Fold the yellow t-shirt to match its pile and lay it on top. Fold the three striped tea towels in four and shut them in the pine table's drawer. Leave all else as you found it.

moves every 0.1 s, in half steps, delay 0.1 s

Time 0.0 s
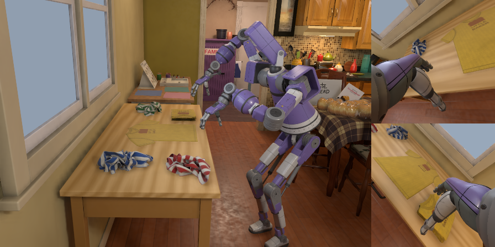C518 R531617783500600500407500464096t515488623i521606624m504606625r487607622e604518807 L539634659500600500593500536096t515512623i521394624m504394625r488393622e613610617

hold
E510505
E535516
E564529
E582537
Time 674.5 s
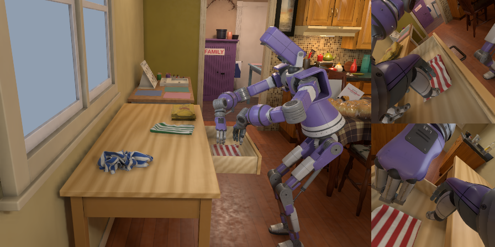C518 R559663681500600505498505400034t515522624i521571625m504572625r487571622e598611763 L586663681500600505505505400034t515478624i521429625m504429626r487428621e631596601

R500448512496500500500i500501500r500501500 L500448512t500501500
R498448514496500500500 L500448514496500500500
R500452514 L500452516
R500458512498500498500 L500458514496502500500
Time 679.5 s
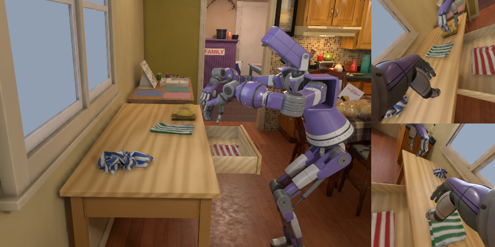C518 R539618709494599491441489420037t515521624i521573625m504573625r487573622e610594777 L540618631494600508563510423037t515479624i521427626m504428626r487427622e615579563

B508541499
B508541500
B508542500
B508542500
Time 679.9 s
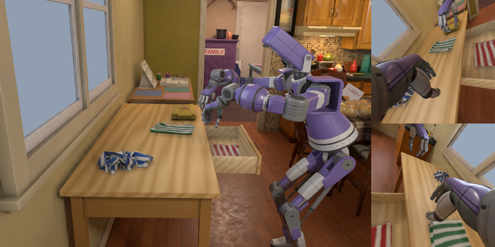C518 R536618694494599491440489420037t515521624i521573625m504573625r487573622e608594764 L537618616494600508563510423037t515479624i521427626m504428626r487427622e612579550

B508542499
B509541499
B508540499
B508540500
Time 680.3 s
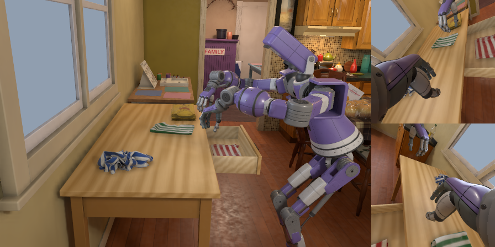C518 R532618676494599491440489421037t515521624i521573625m504573625r487573622e604594743 L533618598494600508563510423037t515479624i521427626m504428626r487427622e608579529

B508539500
B507537500
B507536499
B507534499
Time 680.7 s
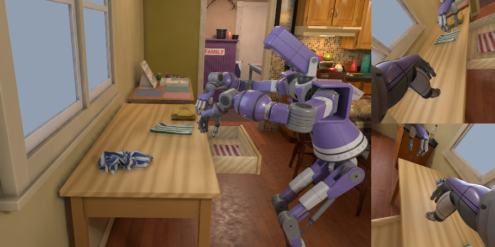C518 R529618660494599491440489421037t515521624i521573625m504573625r487573622e601594728 L530618582494600508562510423037t515479624i521427626m504428626r487427622e605579513

B506532500
B506530500
B505528500
B505524499
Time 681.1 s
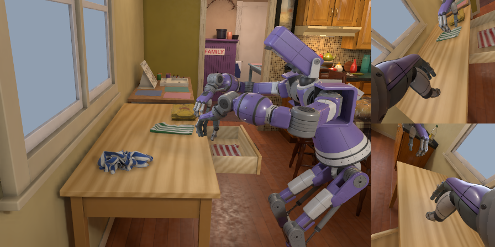C518 R527618647494599491440489421037t515521624i521573625m504573625r487573622e599594715 L528618569494600508562510422037t515479624i521427626m504428626r487427622e603579501

B504522500
B504520500
B503517500
B503514499
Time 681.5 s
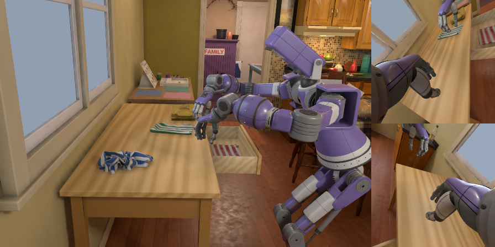C518 R526618639494599491440489421037t515521624i521573625m504573625r487573622e598594707 L527618561494600508562510422037t515479624i521427626m504428626r487427622e601579493

B502511500
B502507500
B501504500
B502502500
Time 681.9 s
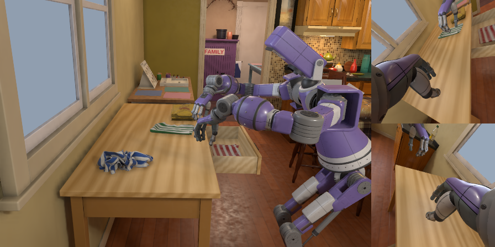C518 R525618636494599491440489421037t515521624i521573625m504573625r487573622e597594703 L526618558494600508562510422037t515479624i521427626m504428626r487427622e600579489

B508501500
B519501500
B533502500
L492504500m500499500 B545503500
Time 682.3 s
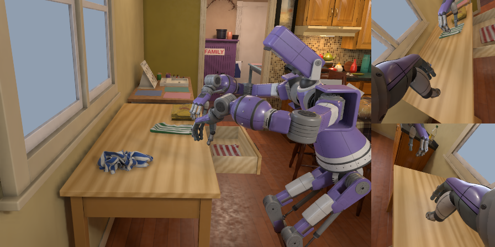C518 R521618636493599491440489421037t515521624i521573625m504573625r487573622e594594703 L522618558494599508562510422037t515479624i521427626m504428626r487427622e597579489

B554504499
B562505499
B567505499
B569505500
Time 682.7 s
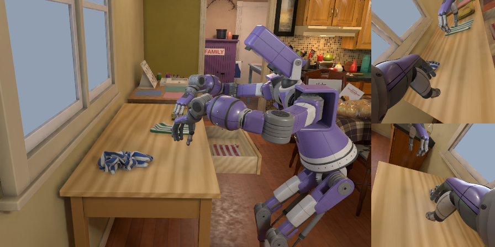C518 R494618634493599491440489421037t515521624i521573625m504573625r487573622e566594701 L495618556494599508562510422037t515479624i521427626m503427626r487427622e569579487

B568505500
B566505499
B558504499
B550503499
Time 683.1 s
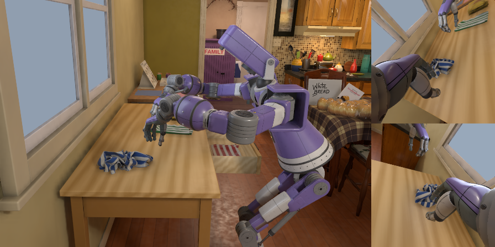C518 R469619632494599491440489421037t515521624i521573625m504573625r487573622e545594699 L470618554494600508562510422037t515479624i521427626m503427626r487427622e548579485

B541503500
B530502500
B517501500
hold
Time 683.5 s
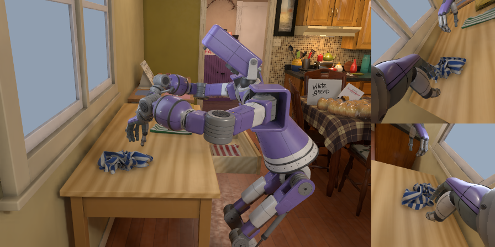C518 R453619631494599491440489421037t515521624i521573625m504573625r487573622e526594698 L453619553494600508562510422037t515479624i521427626m503427626r487427622e528579484

hold
hold
hold
hold
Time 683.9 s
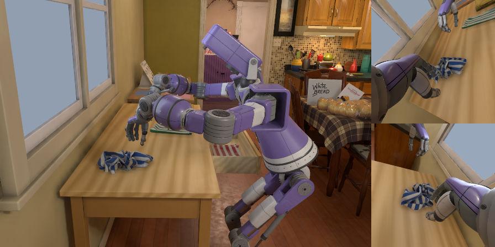C518 R454618631493599491440489421037t515521624i521573625m504573625r487573622e526594698 L454618553494600508562510422037t515479624i521427626m503427626r487427622e529579484

hold
hold
R504500484500506500500 L490504500i500499500r500499500
R506504466500514500500 L476508502t500501500m501499500
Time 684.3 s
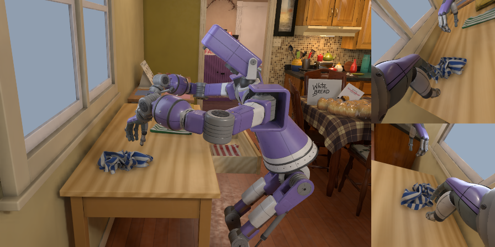C518 R454618630494599491438489422037t515521624i521573625m504573625r487573622e526594698 L454618553494600508562510422037t515479624i521427626m503427626r487427622e528579484

R510508446502520500500 L462516504i500499500
R512512434502526498500i500499500 L452522506t500502500i500499500r500498500
R514518428502530498500 L450526508498498500500
R512522432500530500500m500499500r500499500 L452528508i500499500m500499500
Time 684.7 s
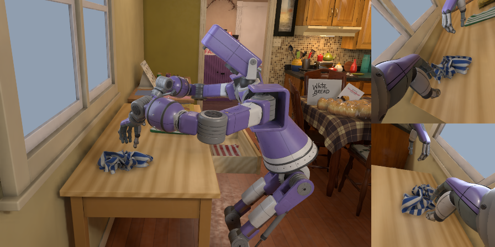C518 R456621618493600494426491434036t515521624i521572625m504573625r487573622e522595693 L445622554495600508562509422040t514481624i521426626m504426626r487425622e522581490

R512526434500530500500 L454530508i500499500
R512528436500530500500t500501500 L458532510
R512532438502532498500 L460536512
R510536442500532498500i500499500 L462538512498500500500
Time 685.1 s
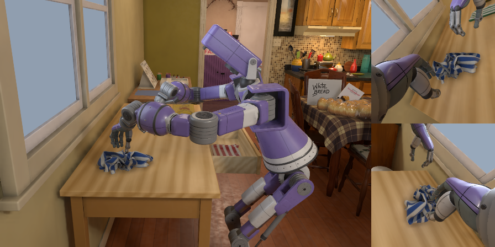C518 R459627605492600496413491451035t515522624i521572625m504572625r487572622e516600684 L436629556495600507563509422041t514481624i521425626m504425626r487425622e516585497

R508542444500530498500e474522446 L464540514e474512538
R508548446500530500500t500501500r500499500 L468546516
R508552448502530500500 L470550518498500500500
R508556452500528498500 L472550518
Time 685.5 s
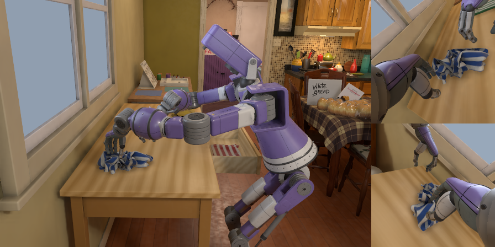C518 R460636593492600498404492471034t515523624i521571625m504572625r487572622e511605672 L429638559495600506562508422041t514481624i521425626m504425626r487425622e511589506

R504550462500524498500 L478542516
R502538474500518500500 L486532512
R502522486 L494518508
hold
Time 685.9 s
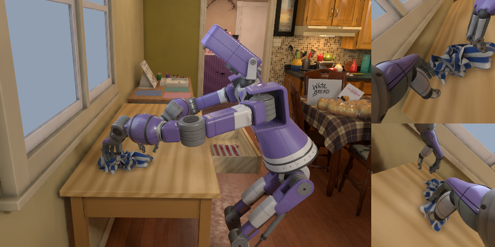C518 R461644588493600499402493484034t515523624i521571625m504572625r487571622e510610665 L426645562496600506562507422041t514481624i521425626m504425626r487425622e509592511

R500500500
R500500500500500500500 L500500500
R500502500500502500500t500501500i500498500m500498500r500498500 L498502502t501497500i500503500m500504500r501503500
R490518498500508500500t501505499 L490514522500504498500i500502500m500502500r501504500
R482536496500514500500t500502500i500498500 L480530542500508498500t501492499i500505499m500503499r500505500
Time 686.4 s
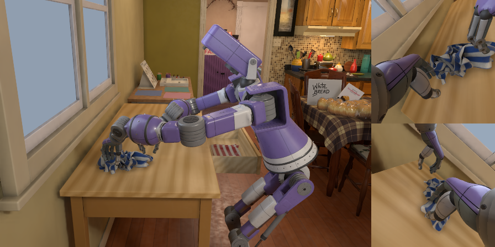C518 R461645587493600499401493485032t515523624i521570625m504571625r487571622e510611663 L425646562495600506562507422038t515480624i521426626m504427626r487426622e508593513

R478554496500516498500t500503500i500498500e502518478 L478546550t500497500i500504500m500503500
R480556500500512500500t500499500i500499500m500499500e504516484 L480550538500504500500t500496499i500503499m500503499
R490536500t500499500 L488532520t500501500i500501500m500502500
R498516500500502500500 L496514508t500497500i500502500r500505500
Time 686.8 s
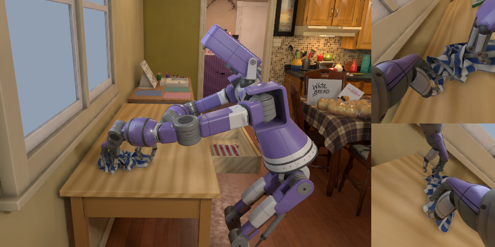C518 R457654587493600500400493494028t515526624i521568625m504570625r487570622e510614660 L421653570497600506559507420030t515475624i521431625m504430625r487430622e504596525

R500502500 Lt501491498i500505499m500502499
Lt500500501i499500500m500501500r500502500
Lt499503501i500498501m500500501r500497500
hold
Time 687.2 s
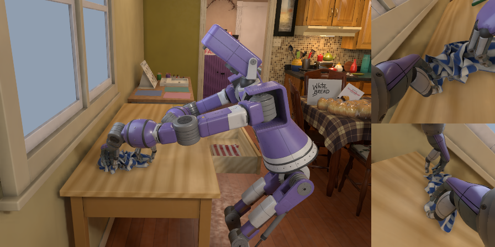C518 R457656587494600500400494495029t515525624i521568625m504569625r487570622e511615660 L421655571497600506559507419024t516471624i521433625m504431625r487434622e504597527

Lm500499500
hold
R500504500 L500506500t500501500
R500518502 L500520500
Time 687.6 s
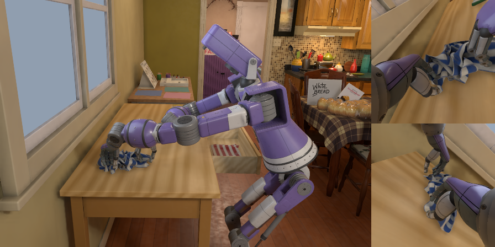C518 R457656587493600500400493495029t515525624i521568625m504569625r487570622e511615660 L421655571496600506559507419030t515475624i521431626m504430625r487430622e504597527

R500532506 L500534502
R500538508 L500540502
R498532506 L500534502
R500518502 L500520500
